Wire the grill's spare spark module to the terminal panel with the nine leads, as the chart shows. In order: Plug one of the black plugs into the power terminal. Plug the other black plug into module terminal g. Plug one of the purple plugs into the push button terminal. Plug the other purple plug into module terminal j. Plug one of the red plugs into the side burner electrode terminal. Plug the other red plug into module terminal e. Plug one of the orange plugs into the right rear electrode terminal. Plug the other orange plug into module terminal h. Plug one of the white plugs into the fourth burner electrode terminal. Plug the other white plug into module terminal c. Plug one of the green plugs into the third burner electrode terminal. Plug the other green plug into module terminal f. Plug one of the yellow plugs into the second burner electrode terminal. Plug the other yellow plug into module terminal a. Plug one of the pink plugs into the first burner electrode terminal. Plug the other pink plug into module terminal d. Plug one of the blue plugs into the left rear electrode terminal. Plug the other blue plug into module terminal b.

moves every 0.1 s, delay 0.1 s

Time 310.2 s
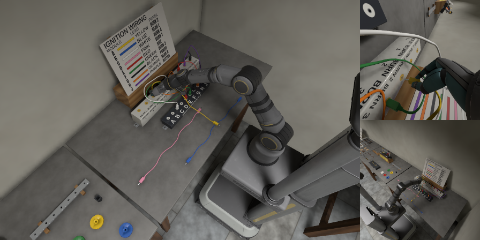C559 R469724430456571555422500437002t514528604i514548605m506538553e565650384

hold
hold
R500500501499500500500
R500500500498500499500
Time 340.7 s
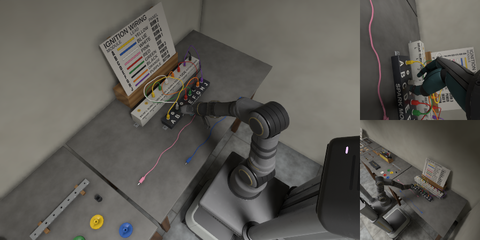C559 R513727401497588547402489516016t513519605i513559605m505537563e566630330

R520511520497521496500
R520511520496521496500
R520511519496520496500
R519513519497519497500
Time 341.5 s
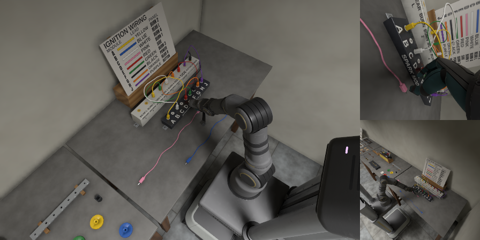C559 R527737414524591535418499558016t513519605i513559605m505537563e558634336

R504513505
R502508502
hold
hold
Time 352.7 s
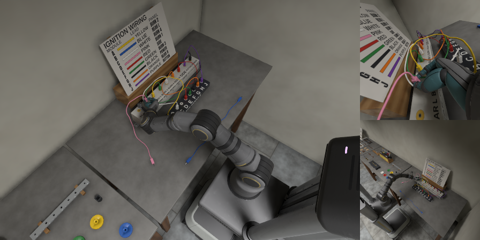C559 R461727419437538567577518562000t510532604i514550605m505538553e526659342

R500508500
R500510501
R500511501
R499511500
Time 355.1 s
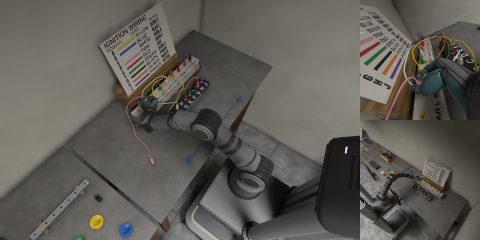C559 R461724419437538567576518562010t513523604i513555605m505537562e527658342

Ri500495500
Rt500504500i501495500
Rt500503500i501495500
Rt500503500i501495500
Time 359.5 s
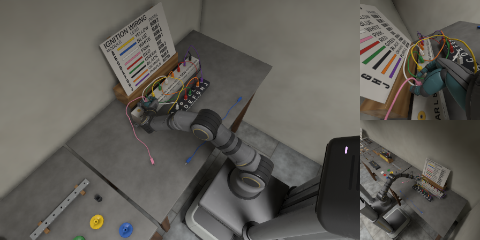C559 R461726419437538567576518562017t513519604i513560605m505537561e526658342

R505493495m500500501
R509488492m500499501
R513480488
R516471483
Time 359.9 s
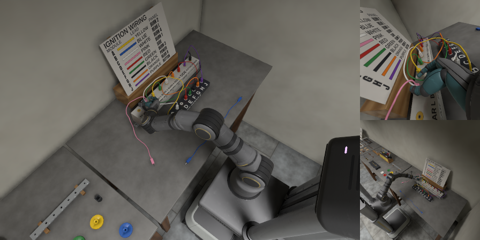C559 R463723417437538567576518562017t513519604i513559605m505537562e528656341

R518463480500499500500
R517460479501497500500
R513468484
R507482491501498500500
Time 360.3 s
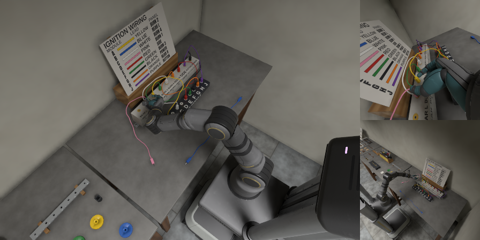C559 R469710409435537566575518564016t513519604i513559605m505536562e536645336

hold
hold
R500500501
hold
R501497497501497499500
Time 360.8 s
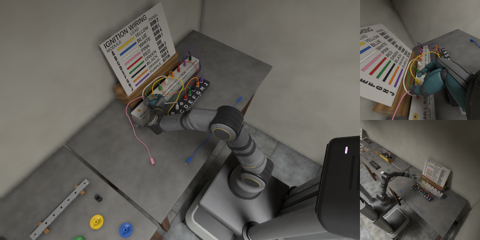C559 R470707408434537566574517565016t513519604i513559605m505536562e539642334

R503492490503492499500
R504490484505487498500
R503493482506483498500
R502499482507480497500
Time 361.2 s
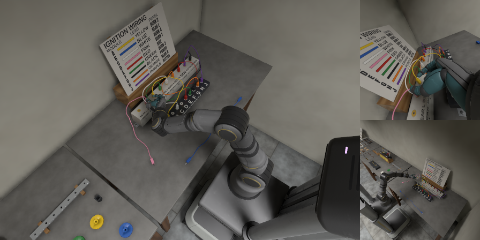C559 R471704404428535560567513573016t513519604i513559605m505536562e543639332

R501502482507479497500
R500503482508479497500
R500502482508479498500
R499503482507479498500
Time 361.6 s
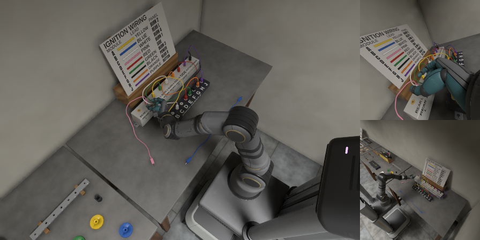C559 R470705396416533543546503589016t513519604i513559605m505536562e548636329

R500502482507479497500
R499502482507479497500
R499501482508479497500
R499502482508479498500
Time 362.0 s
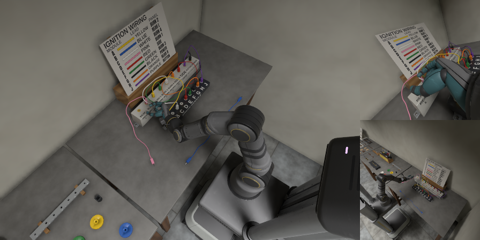C559 R470705389408533523522493597016t513519604i513559605m505536562e551634329

R499502482508479498500
R498502482508479497500
R498501482507479497500
R498501482507478497500
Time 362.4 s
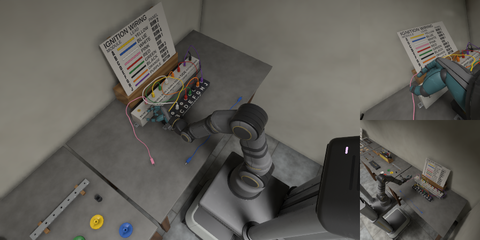C559 R469706381406535502495483598016t513519604i513559605m505536562e553634330

R499501482507478497500
R499502482508479497500
R498502482508479498500
R497502482508479498500
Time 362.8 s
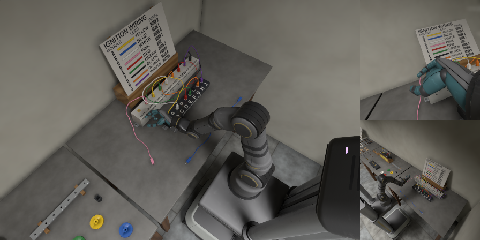C559 R469707374410539481469475592016t513519604i513559605m505536562e555634331

R497501482507478497500
R498501482508479497500
R498501482508479497500
R497501482508479497500
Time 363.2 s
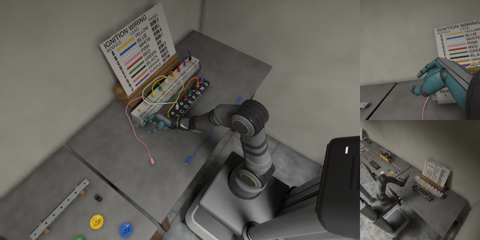C559 R468708366419545462446467577016t513519604i513559605m505536562e554634334

R497501482507479497500
R497501481507479497500
R497501481507479498500
R497501481508478498500
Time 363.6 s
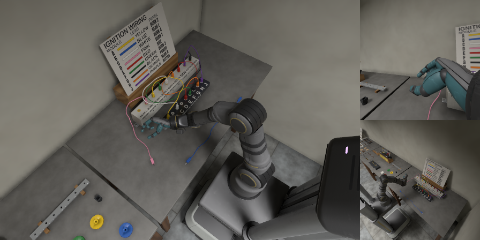C559 R468708359433552447427463557016t513519604i513559605m505536562e554635335

R497501481508478497500
R497502482508479497500
R496503483507480496500
R496507487507480495500
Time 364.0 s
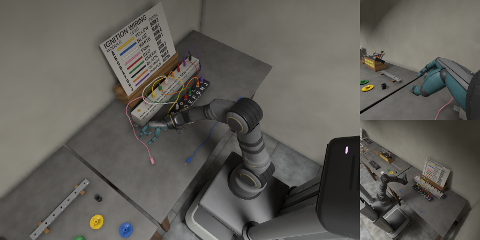C559 R467709352451560437413461531016t513519604i513559605m505536562e551637337

R497512492507480493500
R498518498507481492500
R499523503507482490500
R499526506507482489500
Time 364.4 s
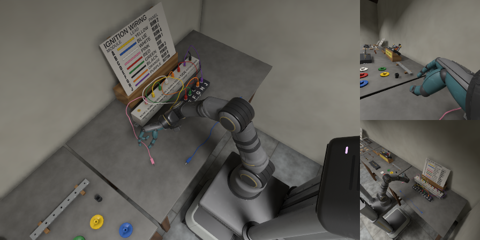C559 R467715349472569433405468506016t513519604i513559605m505536562e547640340

R498528508507483488500
R498529508507483488500
R498529508507483488500
R499530507506483488500
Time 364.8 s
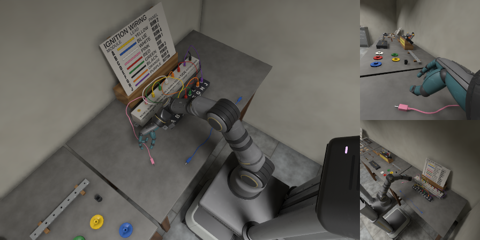C559 R467725351498577436403483482016t513519604i513559605m505536562e539647344

R500530504506485489500
R501530501505488491500
R502527498504491494500
R502523497503494496500
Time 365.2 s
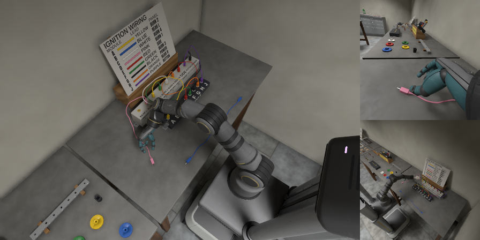C559 R468736353519580443407497464016t513519604i513559605m505536562e531657347

R502517496
R502511497
hold
hold
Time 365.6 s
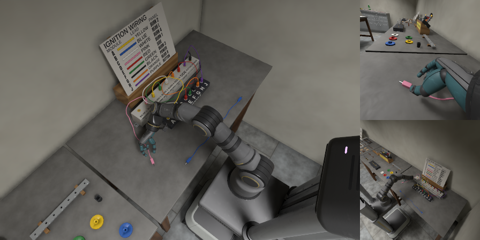C559 R469743351524581446408500460016t513519604i513559605m505536562e528661347

hold
R502504496501500501500
R504509492503500502500
R506514488504500502500
R507517487
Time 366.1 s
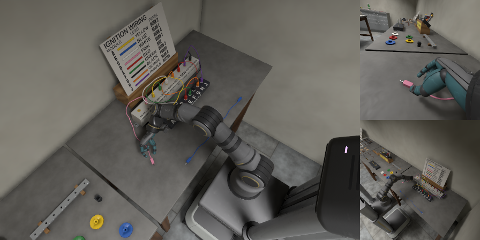C559 R469744350523582447408500460016t513519604i513559605m505536562e528660346

R506516489502500501500
R504513492
R502507496
R501503498
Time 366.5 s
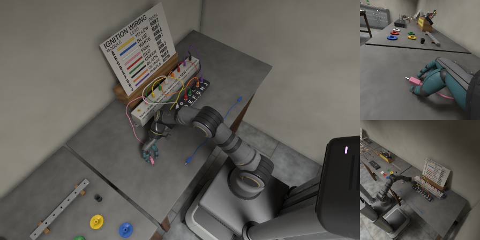C559 R471750346521584450408500460016t513519604i513559605m505536562e528659345

hold
hold
Rt500503500i500498500
Rt500505500i500496500
Ri500496500
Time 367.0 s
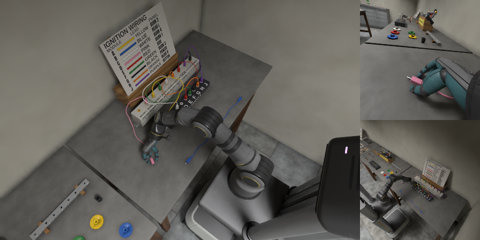C559 R471751346521584450408500460014t513520604i513558605m505536562e528660345

Rt500504500i500496500
Rt500504500i500495500
hold
Rt500504500i500495500
